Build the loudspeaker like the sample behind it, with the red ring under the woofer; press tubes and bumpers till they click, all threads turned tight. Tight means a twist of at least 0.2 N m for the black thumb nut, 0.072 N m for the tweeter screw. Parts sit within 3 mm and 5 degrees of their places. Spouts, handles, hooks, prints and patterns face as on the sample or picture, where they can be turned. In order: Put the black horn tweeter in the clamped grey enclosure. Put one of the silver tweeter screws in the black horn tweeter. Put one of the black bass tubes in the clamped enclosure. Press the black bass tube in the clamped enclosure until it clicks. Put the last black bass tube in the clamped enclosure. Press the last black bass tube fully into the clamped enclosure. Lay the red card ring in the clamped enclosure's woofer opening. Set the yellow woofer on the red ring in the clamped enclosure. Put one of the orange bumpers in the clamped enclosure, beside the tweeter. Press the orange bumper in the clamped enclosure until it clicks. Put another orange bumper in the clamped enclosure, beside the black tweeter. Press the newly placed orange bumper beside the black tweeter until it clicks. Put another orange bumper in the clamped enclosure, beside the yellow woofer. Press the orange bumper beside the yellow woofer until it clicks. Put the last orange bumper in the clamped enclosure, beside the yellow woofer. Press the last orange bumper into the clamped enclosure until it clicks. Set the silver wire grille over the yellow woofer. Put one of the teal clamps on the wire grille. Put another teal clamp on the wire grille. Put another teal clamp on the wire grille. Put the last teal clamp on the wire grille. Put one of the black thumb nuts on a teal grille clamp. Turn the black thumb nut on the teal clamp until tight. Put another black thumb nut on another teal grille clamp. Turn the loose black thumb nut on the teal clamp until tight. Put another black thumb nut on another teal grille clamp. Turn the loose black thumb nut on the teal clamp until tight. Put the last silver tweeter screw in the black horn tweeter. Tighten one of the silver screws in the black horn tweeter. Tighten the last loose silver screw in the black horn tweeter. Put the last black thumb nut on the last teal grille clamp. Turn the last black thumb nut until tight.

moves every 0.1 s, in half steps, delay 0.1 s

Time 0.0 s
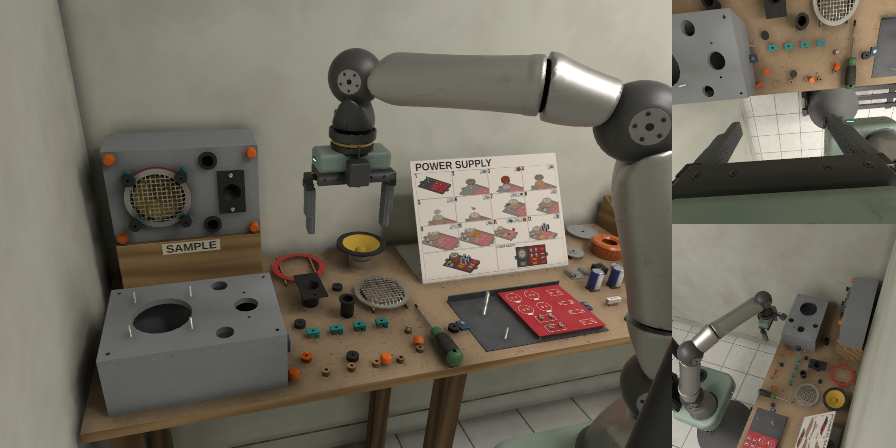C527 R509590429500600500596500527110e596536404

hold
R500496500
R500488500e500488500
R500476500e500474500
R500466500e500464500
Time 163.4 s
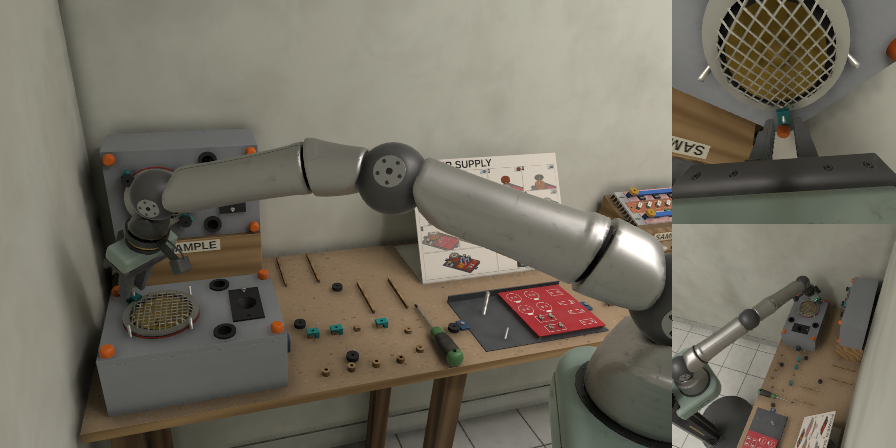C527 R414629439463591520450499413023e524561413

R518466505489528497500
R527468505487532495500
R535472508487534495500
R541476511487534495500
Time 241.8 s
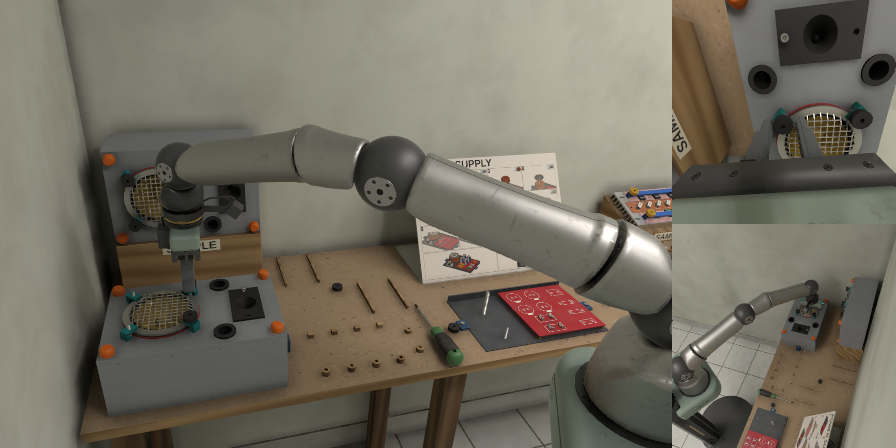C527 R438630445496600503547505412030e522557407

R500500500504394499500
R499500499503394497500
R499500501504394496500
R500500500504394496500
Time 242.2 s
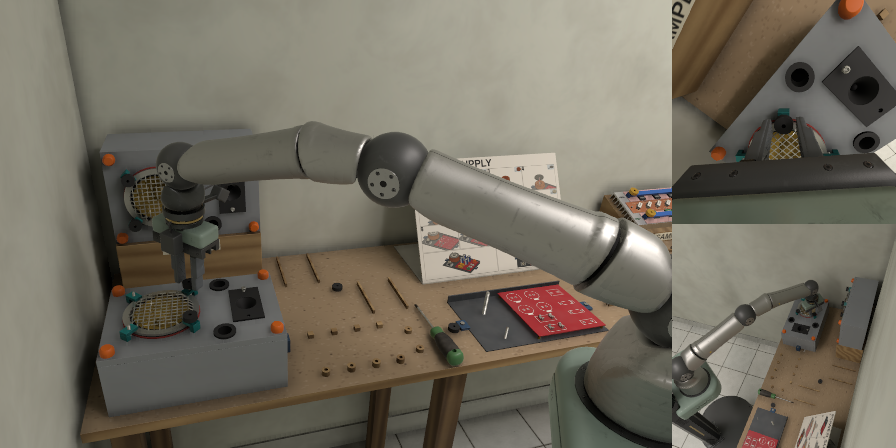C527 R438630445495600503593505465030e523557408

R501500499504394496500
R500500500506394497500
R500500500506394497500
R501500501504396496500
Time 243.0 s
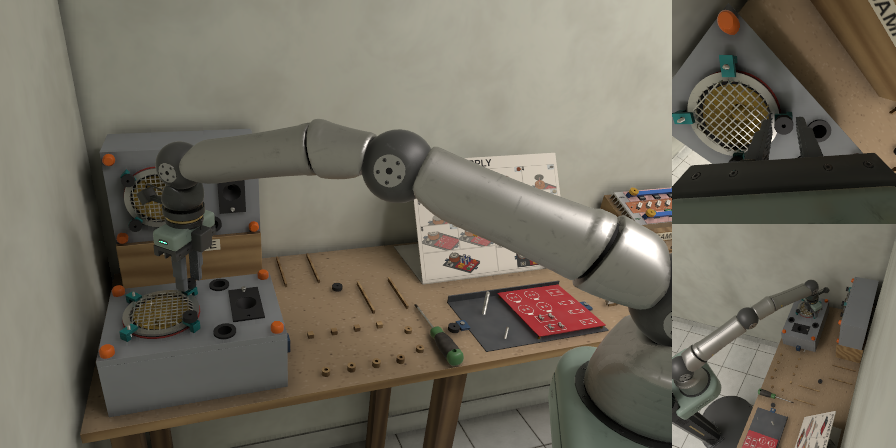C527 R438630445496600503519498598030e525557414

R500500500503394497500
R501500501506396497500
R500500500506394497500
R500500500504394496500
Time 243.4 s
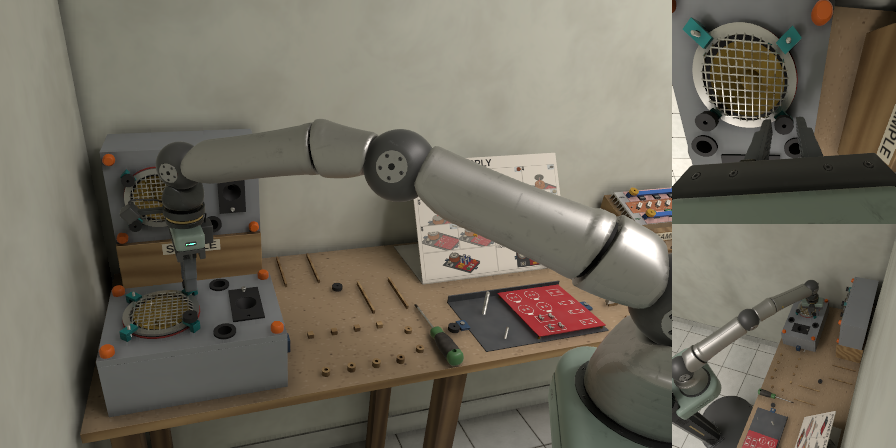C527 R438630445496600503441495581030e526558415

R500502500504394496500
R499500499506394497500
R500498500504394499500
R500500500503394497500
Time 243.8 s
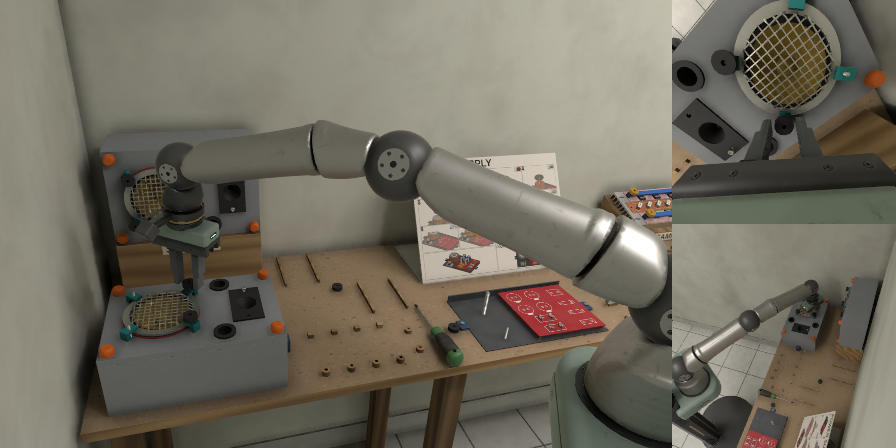C527 R438630445495600503401495511030e526558417

R500500500504396496500
R500500500506394497500
R500500500506394497500
R500500500504394496500
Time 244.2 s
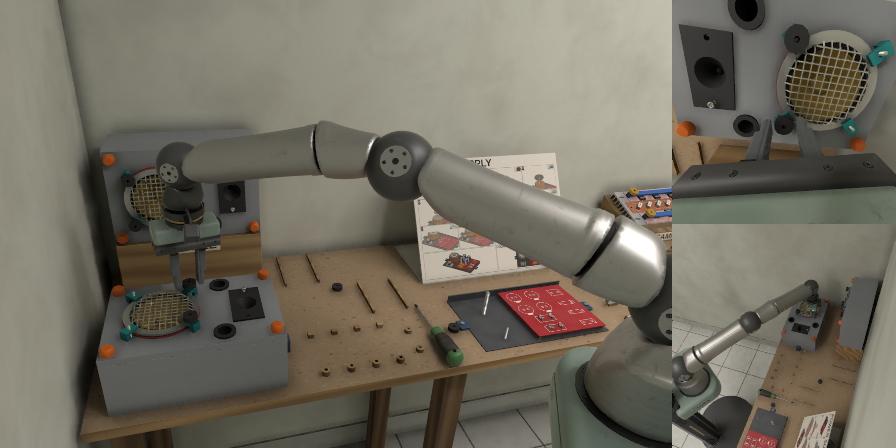C527 R438630445496600503418498443030e527559418

R500502500503402497500
R500502500501440499500
hold
R499500499500498500500
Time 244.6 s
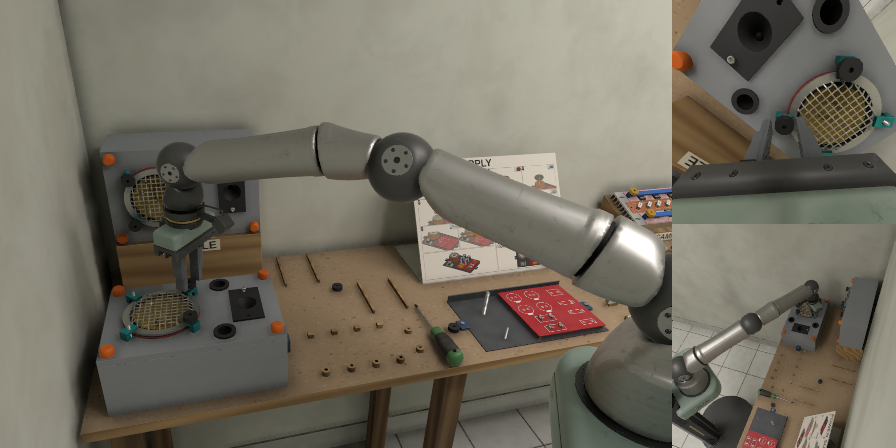C527 R438630445496600503462501408030e527560419

hold
R501500501500500500470
hold
hold
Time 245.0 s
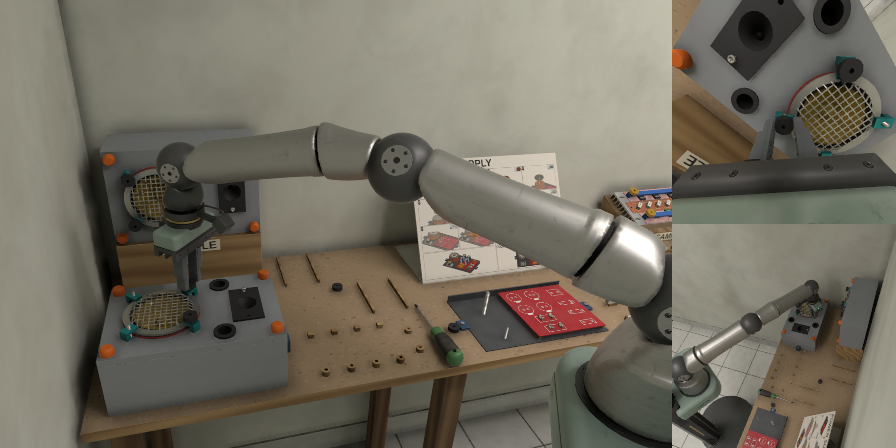C527 R438630445496600503462501408023e527560420

hold
R500500500500508500500
R500500500499546501500
R500500500497586503500
R500500500496602504500
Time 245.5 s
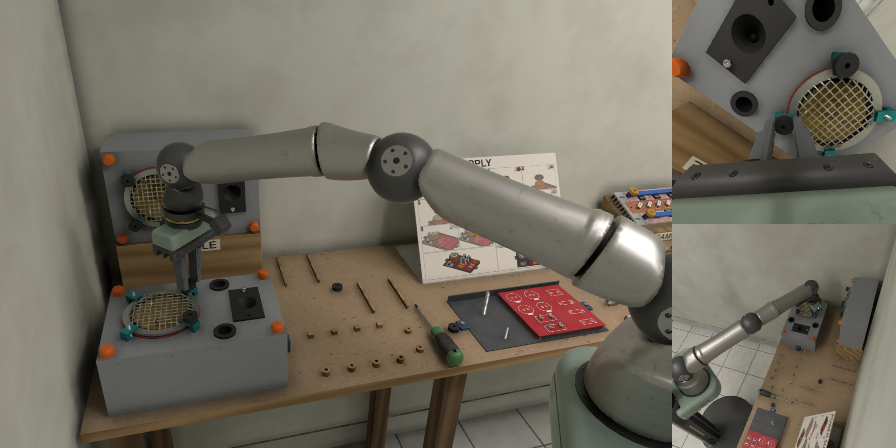C527 R438630445496600503440500420023e527560418

R500500500494606505500
R500498500494606505500e503496503
R500498500496606504500
R500498500494606505500
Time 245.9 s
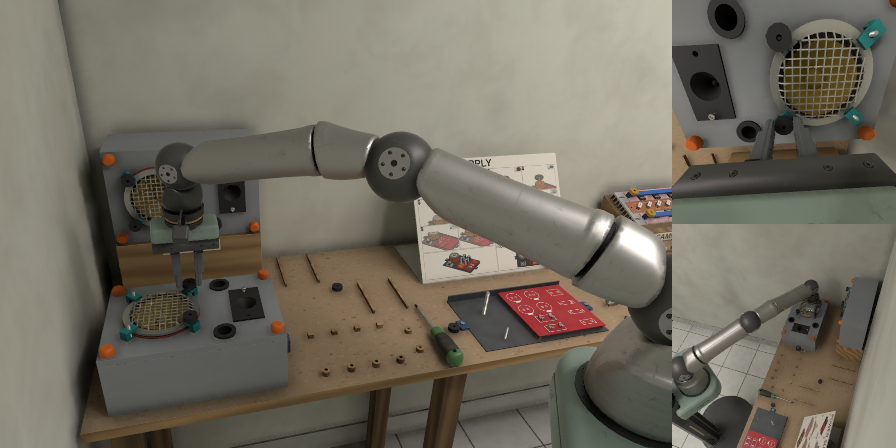C527 R438630445496600503402497478023e526559418

R500498500494606505500
R500498500496608504500
R500498500497606503500
R500498500496606504500
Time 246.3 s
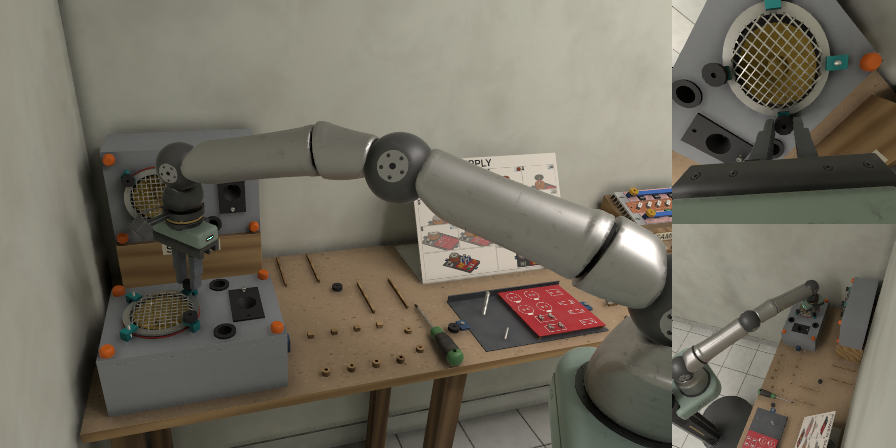C527 R438630445496600503424495565023e526559416

R500498500496606504500
R500498500496606504500
R501498499494606503500
R501498499493606504500
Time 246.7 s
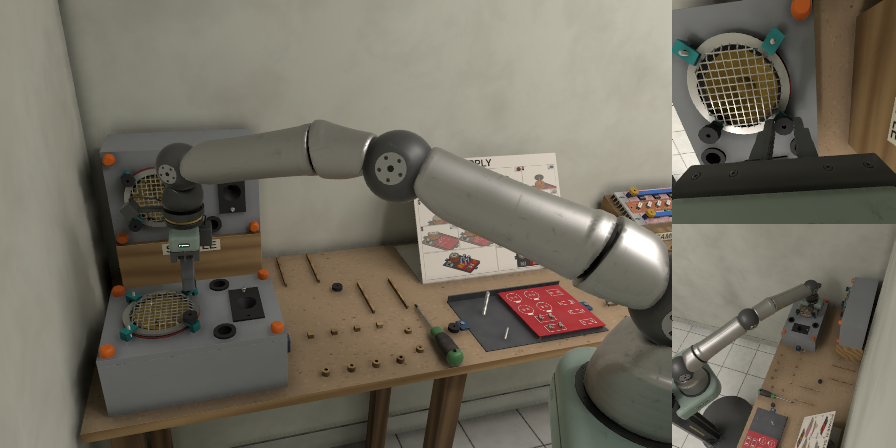C527 R438630445496600504496496600023e525557414

R500498500493606504500
R500498500494606503500
R500498500496606504500
R500498500494606505500
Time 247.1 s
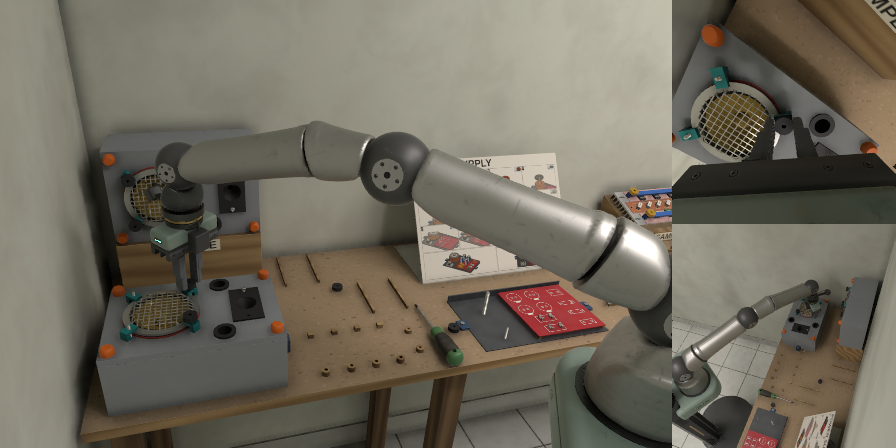C527 R438630445497600503570500571023e524558411

R500500500494606505500
R500500500496606504500
R500500500496606504500
R500500500496606504500
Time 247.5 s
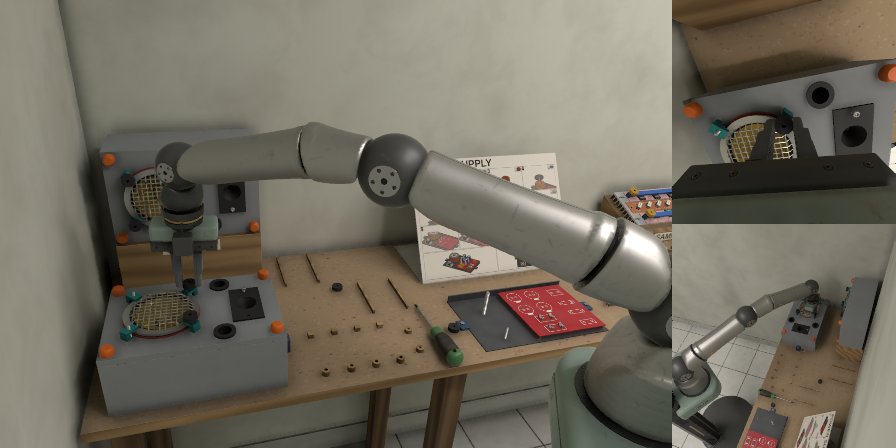C527 R438630445497600503600504497023e523558410

R500500500497608506500
R500500500497608506500
R500500500496606504500
R500500500496606504500
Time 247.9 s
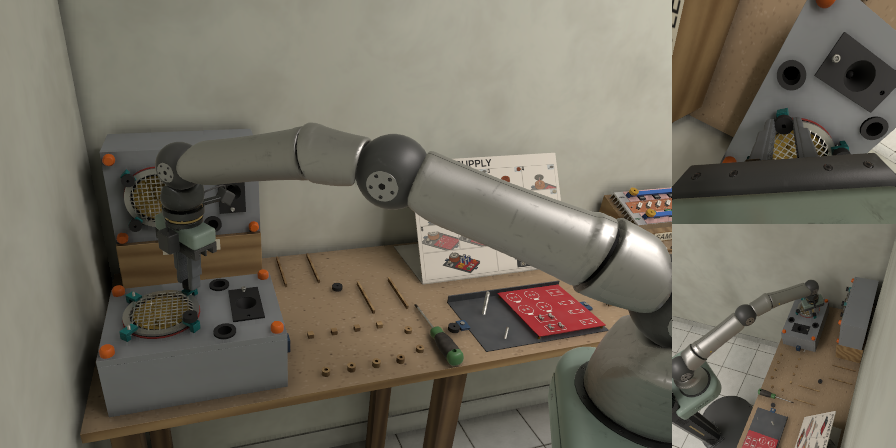C527 R438630445495600503565505424023e523557407

R500500500494606503500
R501500499494606503500
R500500500496598501510
R500500500496560501508
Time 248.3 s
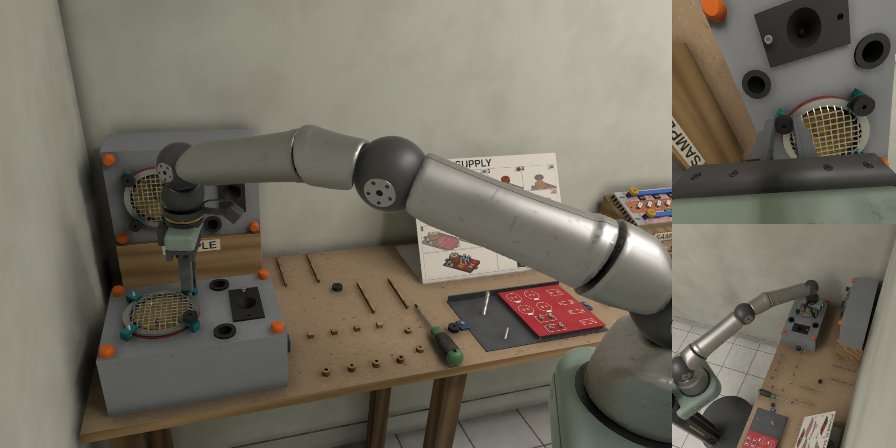C527 R438630445496600503490503401022e522558405

R500500500499520501500
hold
hold
R500500500
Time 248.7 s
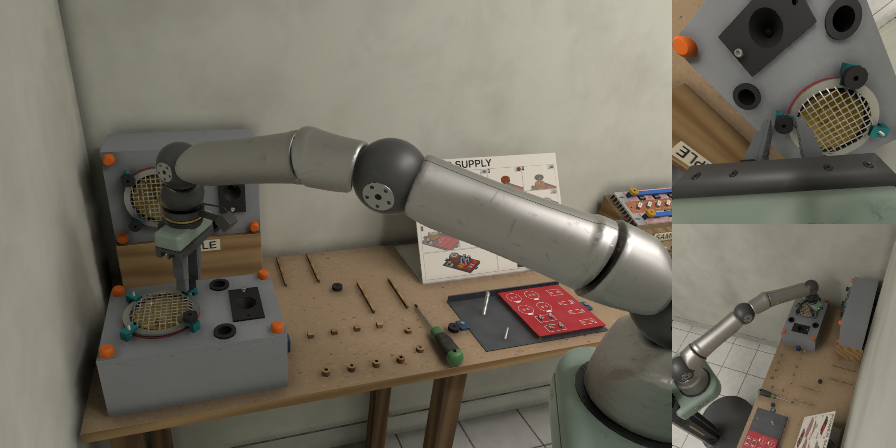C527 R438630445496600503472502404030e522558405

hold
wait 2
R500500500501454499500
R500500500503408497500
R500500500506396497500
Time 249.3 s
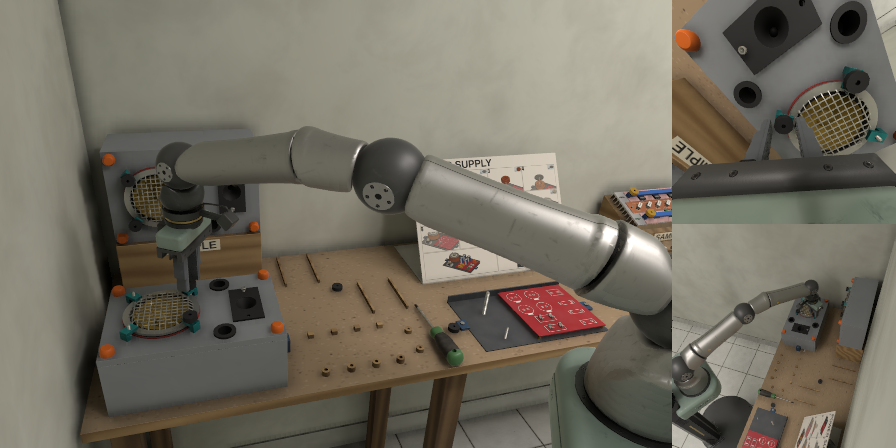C527 R438630445496600503497503400030e522558406

R500500500506394497500
R500500500504394496500
R501500501504394496500
R501500499503394497500
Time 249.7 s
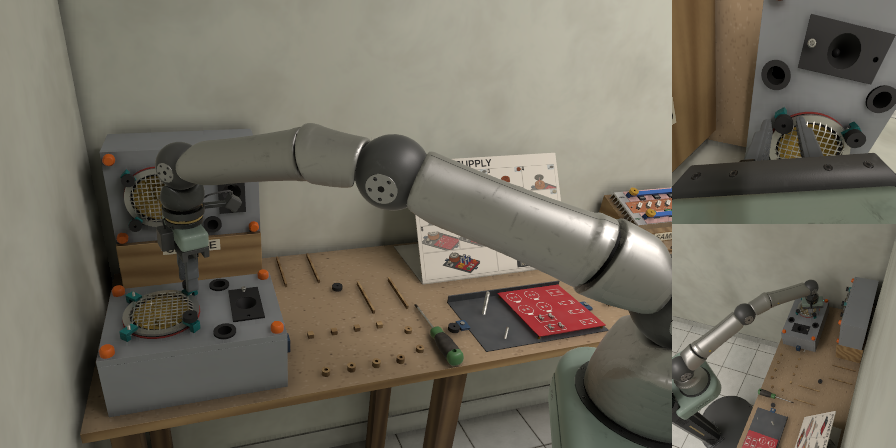C527 R438630445496600503571505429030e523557408

R500500500503394497500e508500517
R499500501504394496500
R500500500504394496500
R501500499506394497500
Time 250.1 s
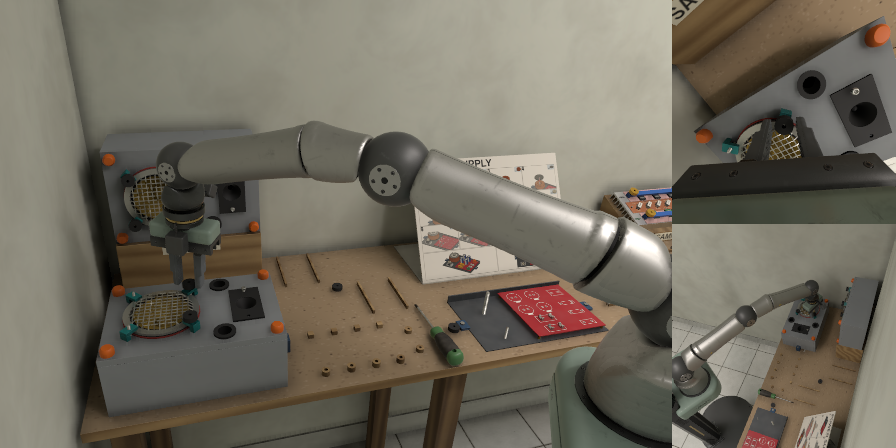C527 R438630445496600503600504494030e524557410

R500500500506394497500
R500500500504394496500
R500500500504396496500
R501500501504396496500
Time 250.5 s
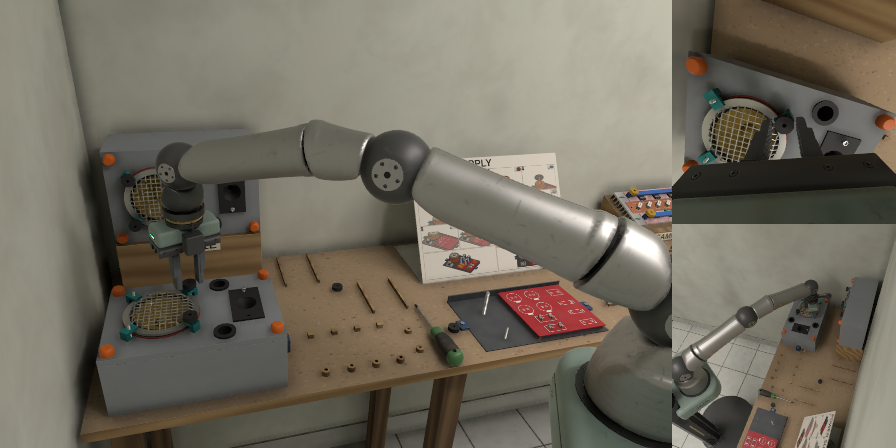C527 R438630445496600503565500576030e525557412

R500500500503394497500
R499500499503394497500
R500500500506394497500
R500500500506394497500
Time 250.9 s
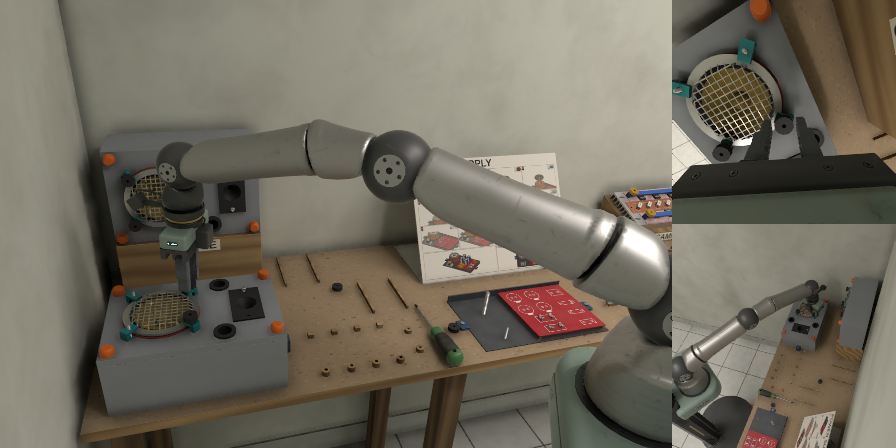C527 R438630445496600503489497599030e525557414

R500500500504394496500
R500500500504394496500
R500502500506394497500
R501500501506394497500
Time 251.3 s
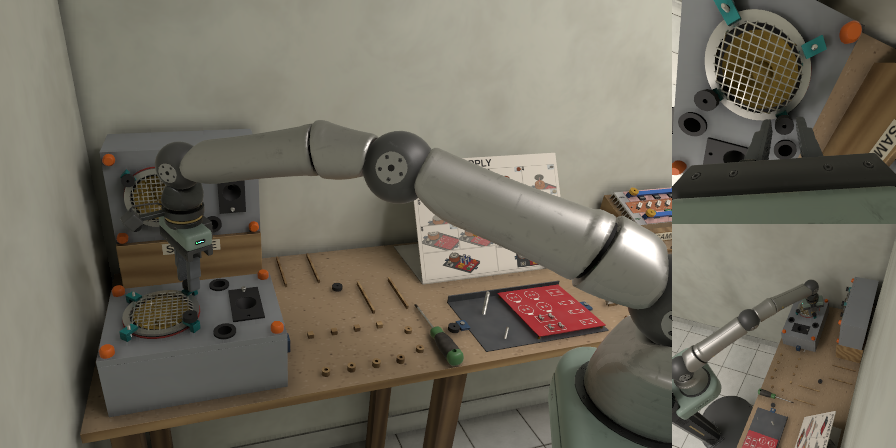C527 R438630445496600503420495559030e526558416

R500498500504394496500
R499500499503394497500
R500502500503394497500
R501500501506394497500
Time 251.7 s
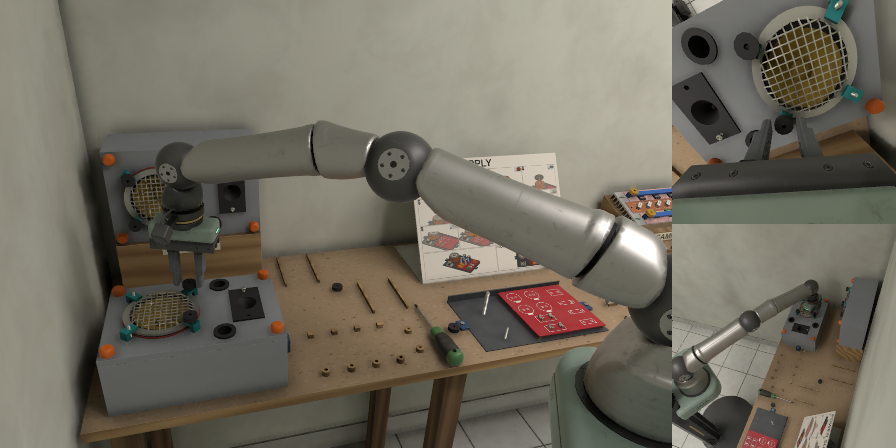C527 R438630445496600503402496482030e527559418

R500500500506394497500
R499500499504394496500
R500500500503402497500
R500500500501440499500
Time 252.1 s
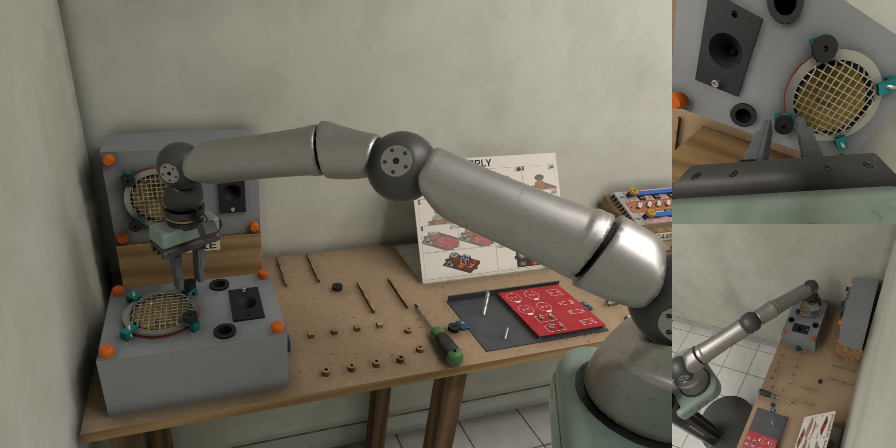C527 R438630445496600503446500416030e527560419

hold
R499502499500498500500
hold
R500500500500500500470
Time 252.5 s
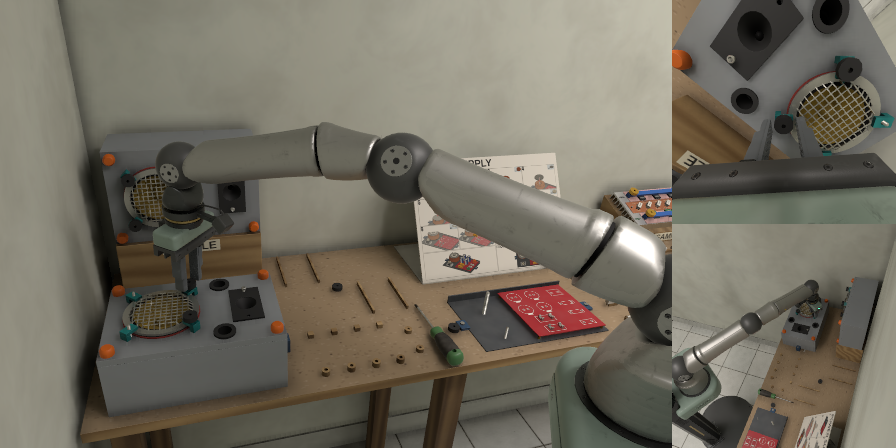C527 R438630445496600503461501408030e527560419

hold
hold
hold
R500500500500508500500e503504506
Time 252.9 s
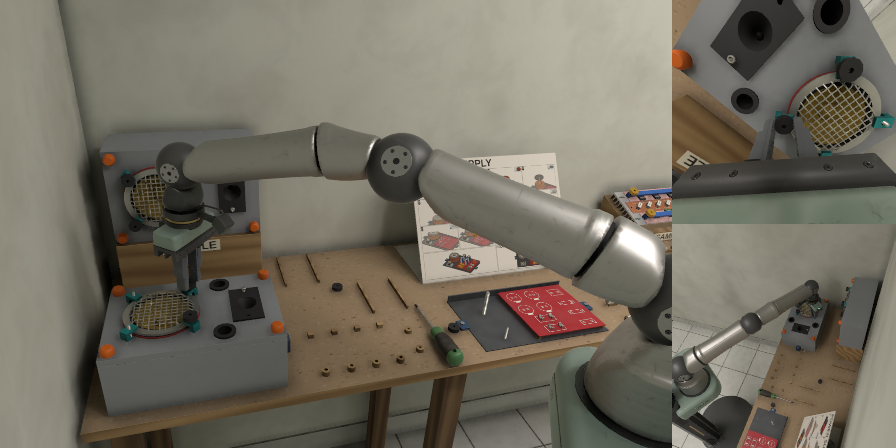C527 R438630445496600503461501408023e527560419

R500500500499546501500
R500500500497586503500
R500500500496602504500
R500500500494606505500
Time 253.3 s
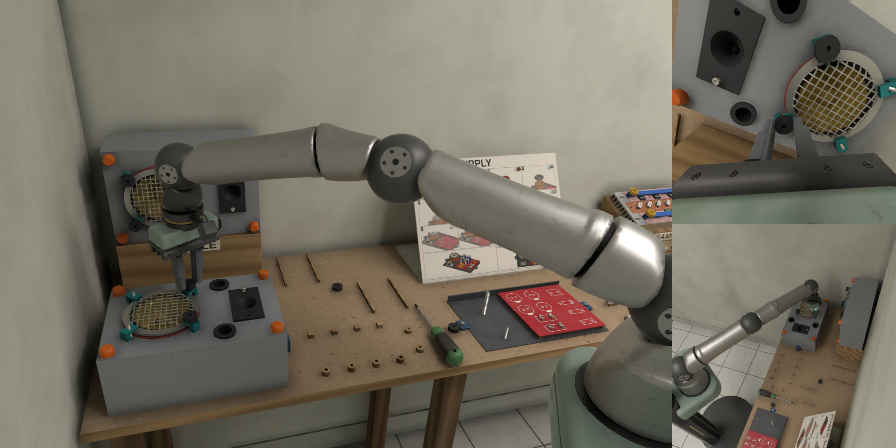C527 R438630445496600504419499441023e527560418

R500500500494606505500
R500500500494606505500
R500500500494606505500
R500500500496606504500
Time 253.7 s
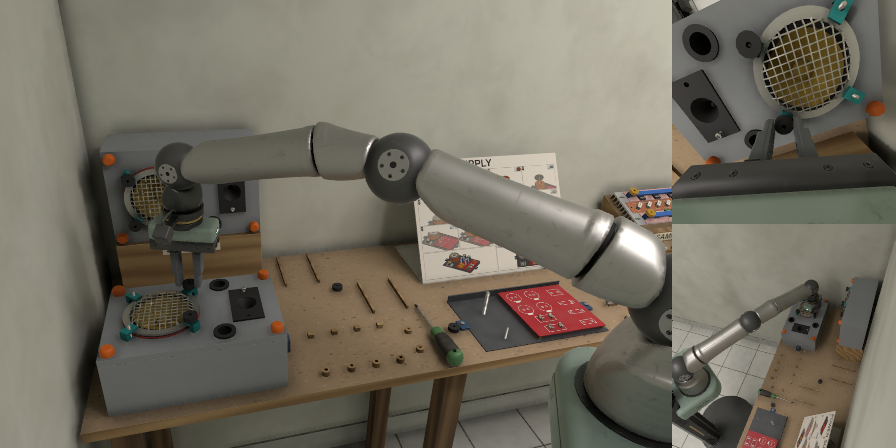C527 R438630445496600503402496520023e526559417

R500500500496606504500
R500500500496606504500
R500500500496608504500
R500500500496606504500
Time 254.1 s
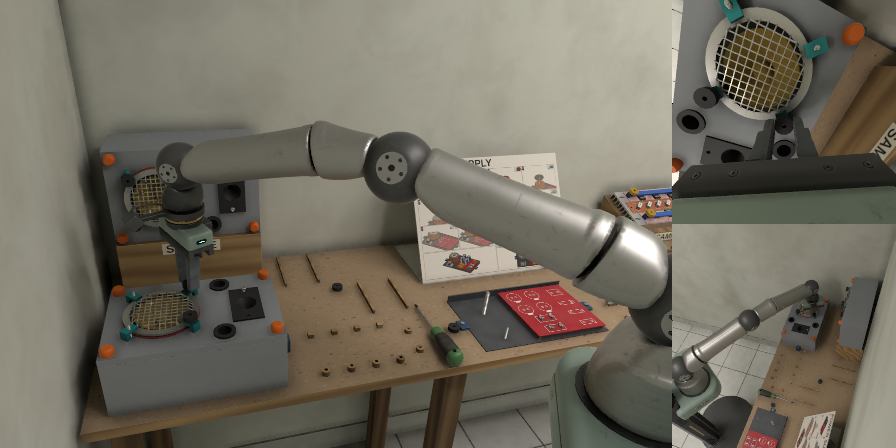C527 R438630445496600503448495585023e526558415

R500500500496606504500
R500500500494606503500
R500500500494606503500
R500500500493606504500
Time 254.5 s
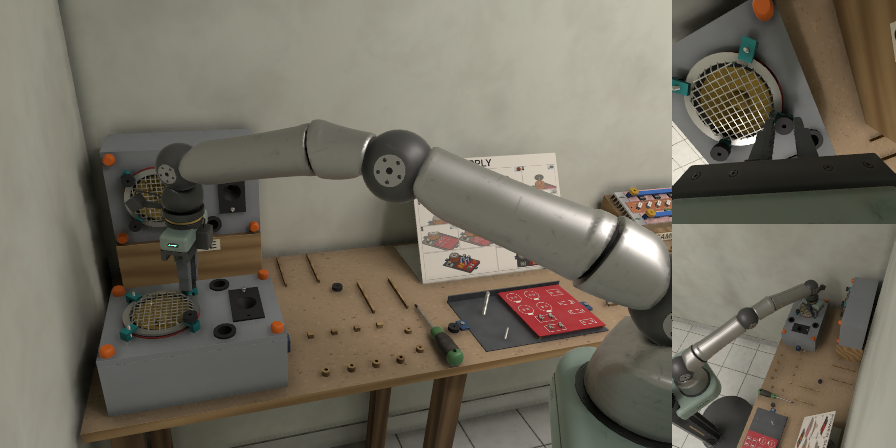C527 R438630445496600504527497596023e525557413

R500500500493606504500
R500500500494606505500
R500500500494606505500
R500500500494606505500
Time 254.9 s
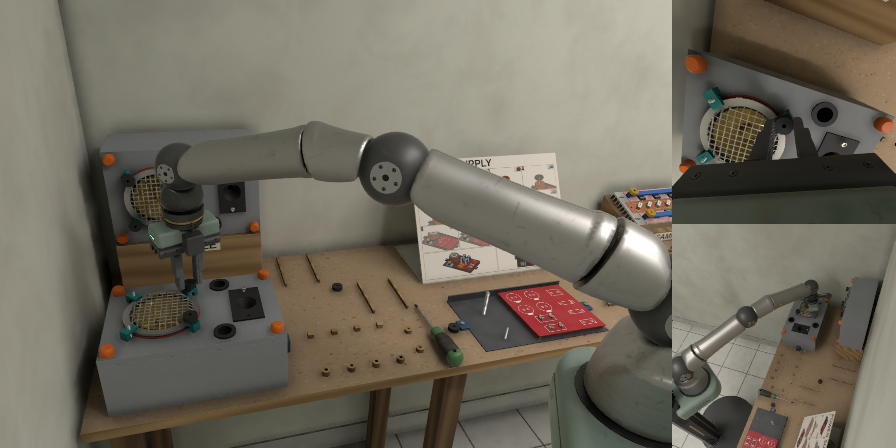C527 R438630445496600503589502546023e524557411

R500500500494606505500
R500500500496606504500
R500500500496606504500
R500500500496606504500
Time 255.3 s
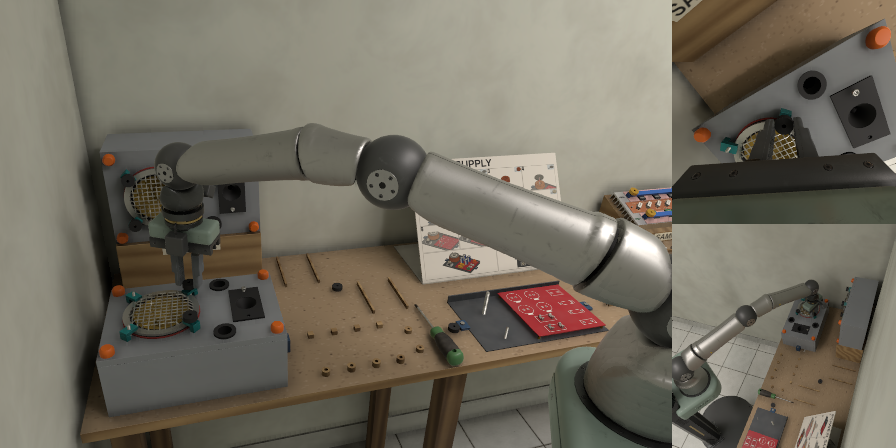C527 R438630445496600503594504466023e523558409

R500500500496606504500
R500500500496606504500
R500500500496606504500
R500500500496606504500e500496497
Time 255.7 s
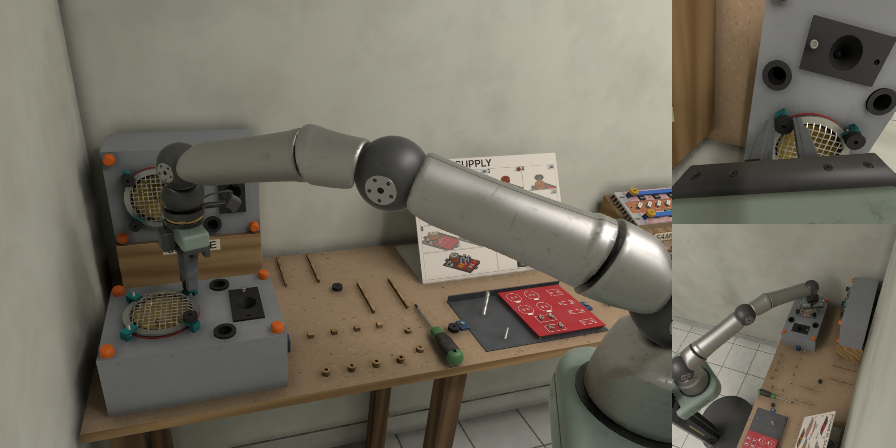C527 R438630445495600503539505408023e522557406

R500500500494606503500
R500500500494600503510
R500500500497562503507
hold
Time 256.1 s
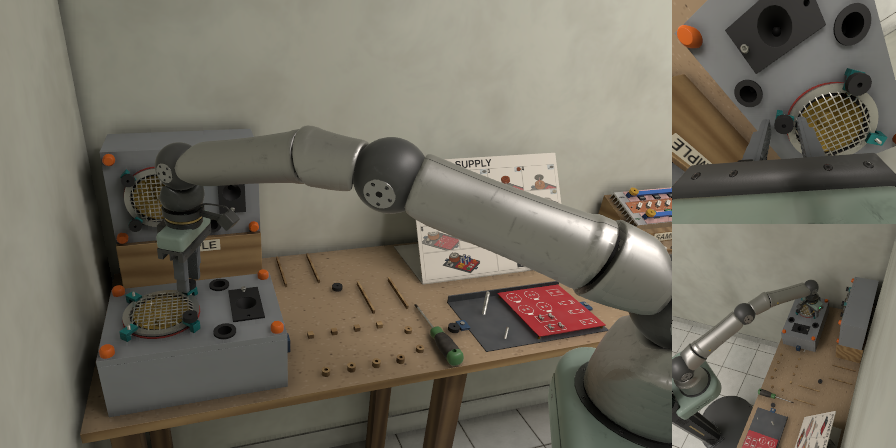C527 R438630445496600504473502404030e522557405

hold
hold
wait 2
R500500500501454499500
R500500500503410497500
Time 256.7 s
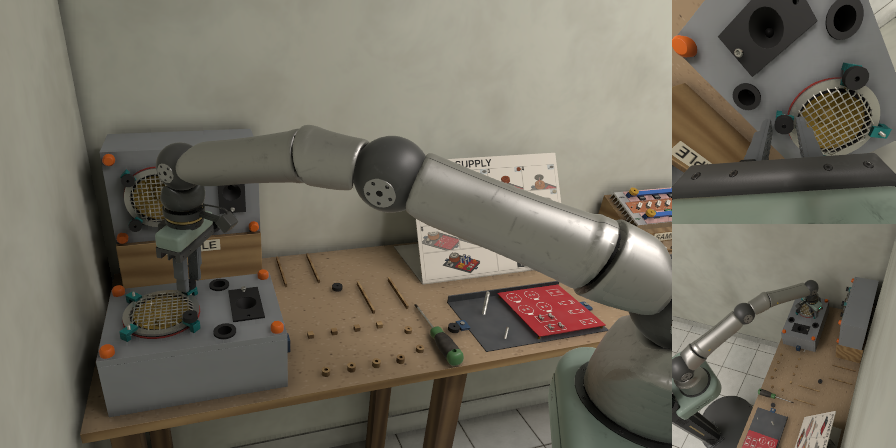C527 R438630445495600503477502403030e522557406

R500500500504396496500
R500500500504394496500
R500502500504394496500
R500502500506394497500
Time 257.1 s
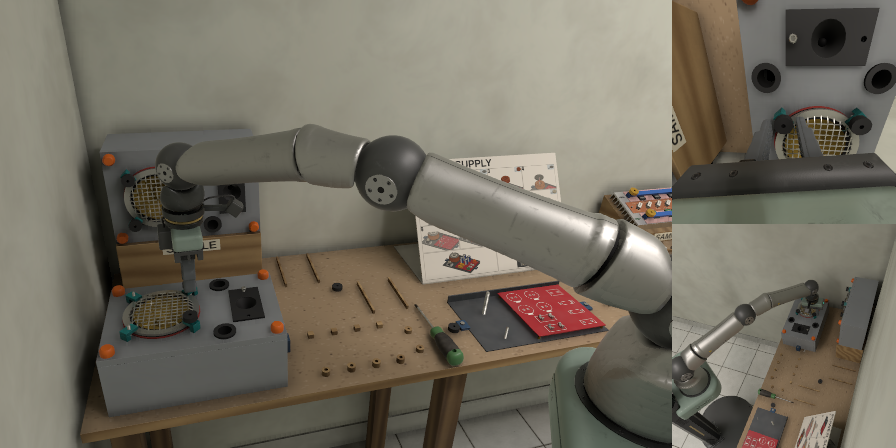C527 R438630445496600503554505416030e523558408

R500500500504394499500
R500498500503394497500
R500500500504394496500
R501500499504394496500
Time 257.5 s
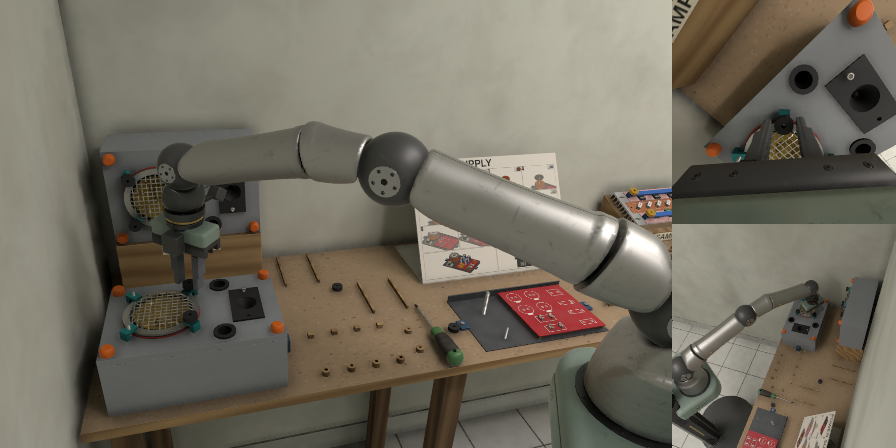C527 R438630445495600503598505483030e523557410

R501500501504394496500
R500500503506394497500
R499502499506394497500
R501500499504394496500
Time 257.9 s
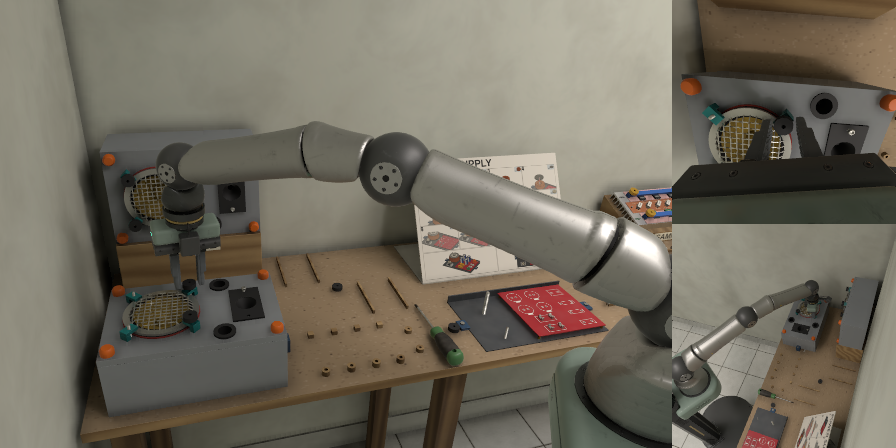C527 R438630445495600503579502561030e524557412

R500500500504394496500
R500500500503394497500
R501500499504394496500
R500500500506394497500
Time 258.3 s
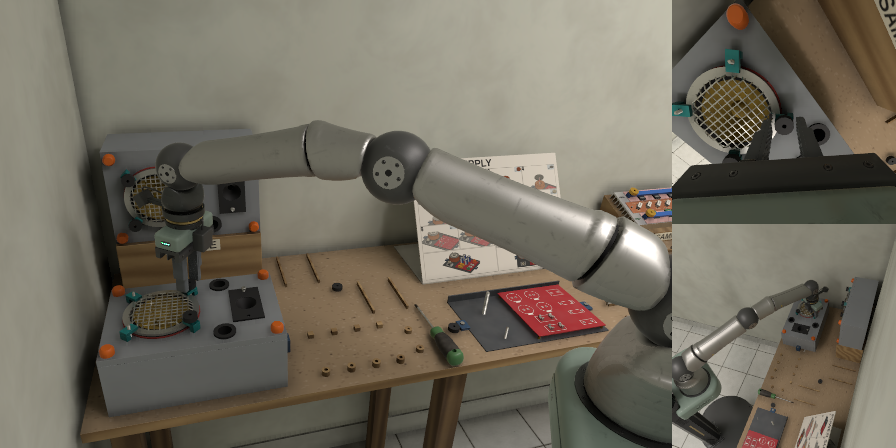C527 R438630445496600503510498600030e525558414

R500500500506394497500
R500500500504394496500
R500500500504396496500
R500500500503394497500
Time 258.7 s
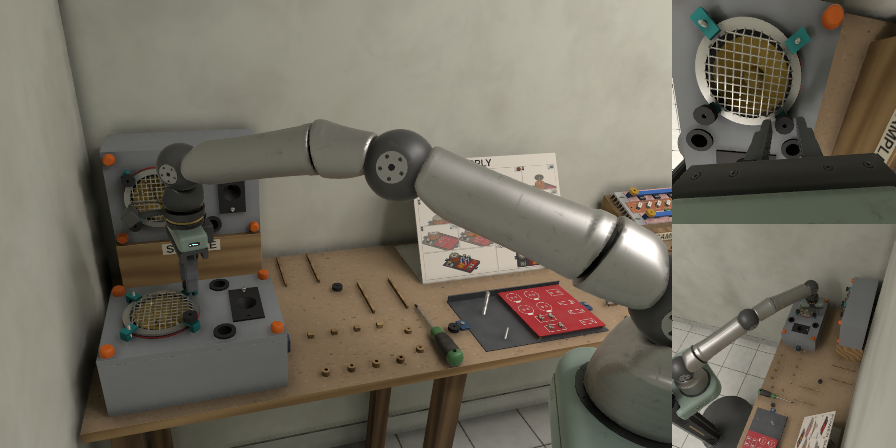C527 R438630445496600503434495575030e526558415

R500500500503394497500
R499500501506394497500
R500500500506394497500
R500500500504394496500
